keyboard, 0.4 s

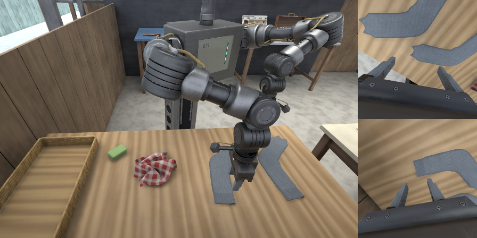R 201 525 354, 0 100 2, 4 -2 100, 50. L 381 526 652, -3 100 -2, -85 -3 -52, 110. Base. Camera 683, 2 61 79, 100 -3 0

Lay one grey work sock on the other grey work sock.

R> f20 L> f20
